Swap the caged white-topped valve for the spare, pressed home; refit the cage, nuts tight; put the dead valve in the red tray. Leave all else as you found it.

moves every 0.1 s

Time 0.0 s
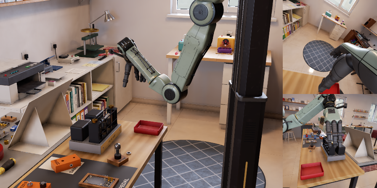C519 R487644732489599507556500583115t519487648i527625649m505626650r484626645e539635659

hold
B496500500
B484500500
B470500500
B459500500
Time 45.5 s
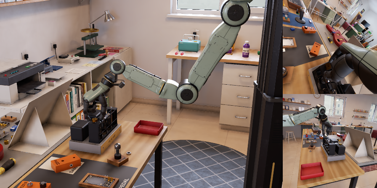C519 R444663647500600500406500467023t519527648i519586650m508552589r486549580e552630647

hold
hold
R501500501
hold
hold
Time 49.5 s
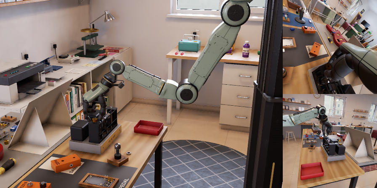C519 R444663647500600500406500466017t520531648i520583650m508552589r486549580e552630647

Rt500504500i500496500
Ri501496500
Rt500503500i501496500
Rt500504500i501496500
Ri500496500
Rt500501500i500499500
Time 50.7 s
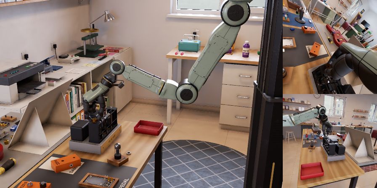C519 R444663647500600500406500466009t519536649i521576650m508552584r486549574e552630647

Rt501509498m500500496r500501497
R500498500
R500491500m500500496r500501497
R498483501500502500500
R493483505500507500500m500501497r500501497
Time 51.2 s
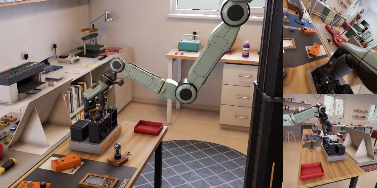C519 R444659647500600500405500468009t519536649i521576650m509552578r486550570e551630647

R487489509500513500500
R483494512500517500500
R481498513500518500500m500502499r500501499
R481500513500518500500
R482500512500519500500
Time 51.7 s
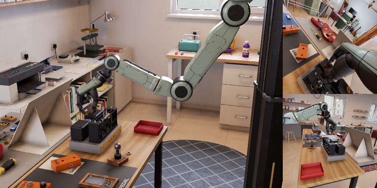C519 R435656653500600499400500497010t519536649i521576650m509554576r486551568e545626647

R482500512501519500500
R482502512501518501500
R484512511501516501500
R487523509501513500500
R493527505500508500500
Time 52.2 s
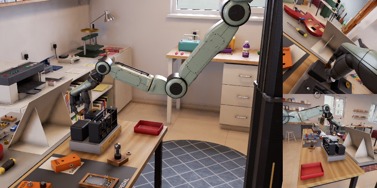C519 R425662659501600500404501529010t519536649i521576650m509554576r486552567e539623645

R498525501
R501519500
R501513500t501506498i501493498
Rt500502500i500498500
Rt500499500i500501500
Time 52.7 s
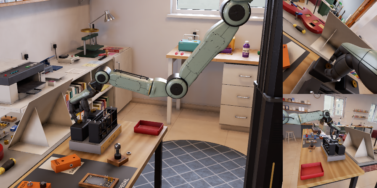C519 R425671659500600500405501531011t519535649i521577650m509554576r486552567e540623645

R500500500
Rt500499500i500501500
Ri500501500
Rt500497500i499503500
Rt500494500i499506500m500498503r500499503
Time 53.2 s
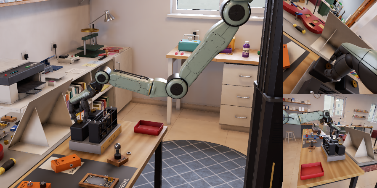C519 R425671659500600500405500531015t519533649i520580650m509554576r486552568e540623645

Rm500499504r500499506
Rm499500507r500499506
Rm499500507r500499507
Rm500501505r500499506
Rm500500503r500498505
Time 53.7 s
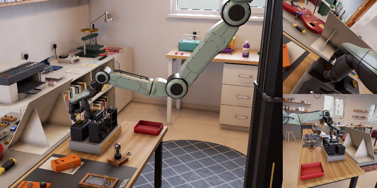C519 R425671659500600500405500531022t519528649i520585651m508553585r486549578e540623645

Rm500500503
Rm500500503
hold
Rm500500502
R500498500
R500491500m500499502
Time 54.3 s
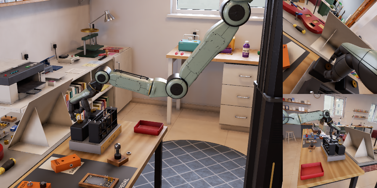C519 R425670659500600500405500531022t519528649i520585650m508553589r486548580e540623645

R502482500
R510473503
R520470508
R533480513
R543492516
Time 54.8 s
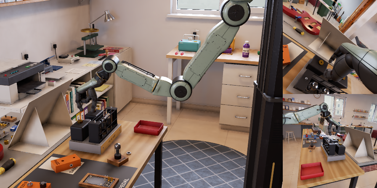C519 R436658664500600500405500531021t519528649i520585650m508552590r486548580e545626646

R545500517
R539501515
R528501511
R518501507
R509501503
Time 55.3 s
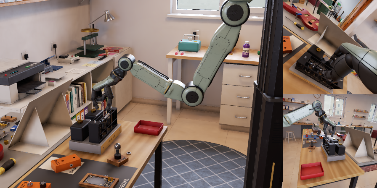C519 R452658670500600500405500531021t519528649i520585650m508552590r486548580e559633647

hold
hold
hold
Rt500499500i500501500
Rt500490502i501512502m499501513
Rt500476502i505526502m498514538
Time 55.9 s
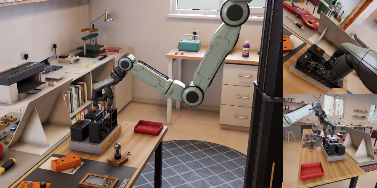C519 R452658670500600500405500531022t519527649i520586651m508552590r486548580e559633647

Rt500467500i509534499m497548555
Rt501470497i507525497m500568543
Ri506514497m502550520
Rt500492498m503529502
Rt500497499m501512499
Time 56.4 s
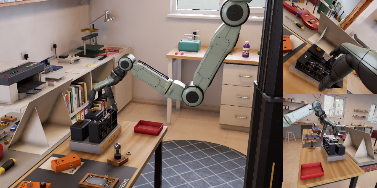C519 R452658670500600500405500531114t520488648i530624650m508618650r486548580e559633647

hold
R500504500t500503501i501497500m500493500
R500510500t500507501i500493500m500488500
R501514500t500510501i500491500m500487500
R501514500t500511500i500492499m500490500
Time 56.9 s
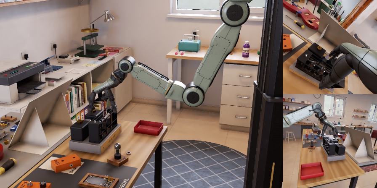C519 R452662670500600500405500531101t520494649i530616651m508614649r486548580e561634647

R500513500t500510500i500492499m500490500
R500511500t500510500i500491500m500490500
R500510500t500511500i500490500m500495500
R500509500t500510500i500495500m500495500
R500506500t500504500i500496500
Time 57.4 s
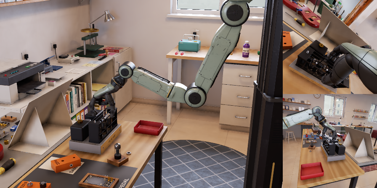C519 R452668670500600500405500531072t520511649i530602650m508602650r486548580e562635647

R500503500t500498500i501500500m501500500
Rt500503500i500497500m500498500r500500499
Rt499500500i500499500m500499500r500501500
Rt500504500i500496500m500495500
Rt500504500i500495500m500495500r500500501
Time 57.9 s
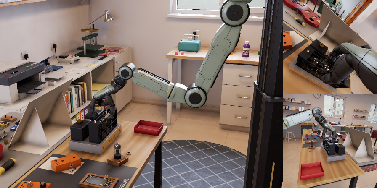C519 R452669670500600500405500531067t519513649i531600650m508598650r486549579e563635647

Rm500495500
Rt500504500i500495500m500495500
Rt500504500i500495500m500495500
Rt500504500i500495500m500495500
Rt500504500i500495500m500501500
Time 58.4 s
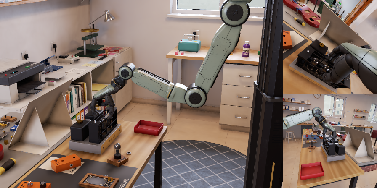C519 R452669670500600500405500531054t520518649i531592650m508592650r486548580e563635647

Rt500499500i500499500
Rt500507499i500497499m500496499r500500499
Rt501515498i499494499m500492499r500500496
Rt501520497i499491499m500490498
Ri499491499r500500496
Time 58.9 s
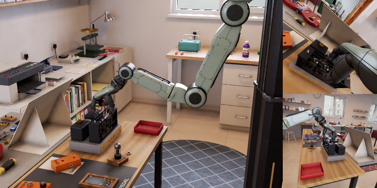C519 R452669670500600500405500531051t520520649i530590650m508590650r486548577e563635647

Rt501520497i499489499m499490498r500500497
Rr500500497
Rr500501497
Rr500501497
hold
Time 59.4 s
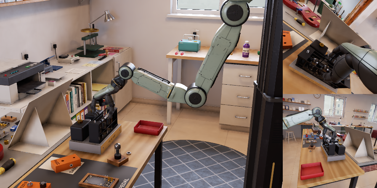C519 R452669670500600500405500531051t519520649i530590650m508590650r486549571e563635647

R500496500r500501497
R500488500
R500477500
R501467500m500490497r500501498
R500458500
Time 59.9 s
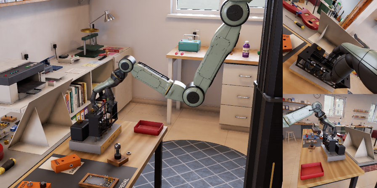C519 R452658670500600500405500531051t519520649i530590650m508590650r486551568e560634647

R500451500
R504452499501500504500
R512460498503501510500
R520472497504502515500
R524484496504502517500
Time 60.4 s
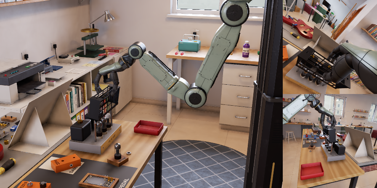C519 R457637670482598504407482533050t519520649i530589650m508590650r486551567e563635647

R530493495503503515500
R538498493501504511500
R539502493499505502500
R532506495497504491500
R523512497496503484500
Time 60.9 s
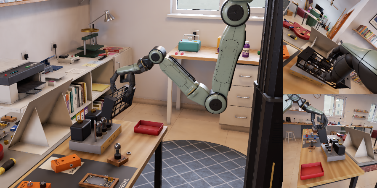C519 R476638667478598505411478540050t519520649i530589650m508589650r486551567e585640641

R517519498495502481500
R512529498495502484500
R508541499497501489500
R505549499499500494500
R502551499499500497500
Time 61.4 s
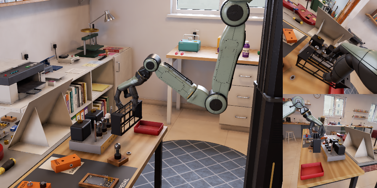C519 R482659667500600500409500542050t519520649i530589650m508590650r486551567e585640641

R500549499
R499545500
R500535500
R500523500
R500515500
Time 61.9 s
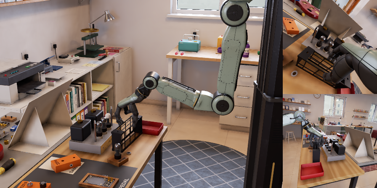C519 R482679666501600499409501543050t519520649i530589650m508590650r486551567e592641640

R500511500
R500508500t501510499i500495499m500495499
Rt500501500i500499500m500499500
Rt500499500i500501500m500501500
Ri500501500m500501500
Ri500501500m500501500
Rt500499500i500501500m500501500
Rt500496500i500505500m500505500r500500501
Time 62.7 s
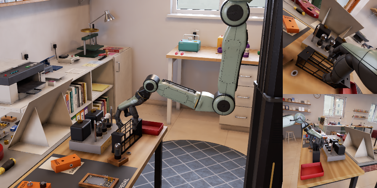C519 R482682666500600500410500543055t519517649i531591650m508591650r486551567e593641639

Rt500492500i500509500m500508500r500498506
Rt500495500r500497508
Rt500498500r500498508
Rt500501500r500500506
Rr500500504
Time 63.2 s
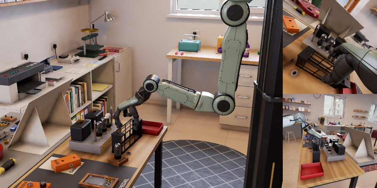C519 R482682666500600500409500543069t519512649i531600650m508599650r486548577e593641639

hold
hold
R500491500t500503500i500498500m500496500r500500501
R500480500t500506500i500494500m500493500
R499467501t500509500i500491500m500490500
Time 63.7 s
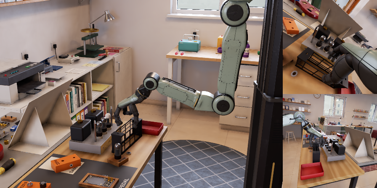C519 R482679666500600500410500543065t519514649i531599650m508597650r487548580e593641640

R497458502500499500500t500511500i500489500m500489500
R487458509500496500500t500510500i500489500m500494500
R475465517500492500500t500509500i500494500m500495500
R465479525500488499500t500503500i500495500m500496500
R459492530500486499500t500500499i500497499m500499499
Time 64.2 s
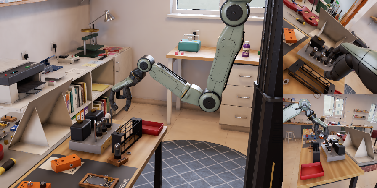C519 R472659673500600500405500532037t519528649i531584651m508584650r486548580e576639645

R461498529500487500500t500505499i500495499m500497499r500500499
R467501524500489501500t500502500i500499500m500499500r500500499
R478506515500493501500r501500500
R490510507500496501500r500500501
R497508502
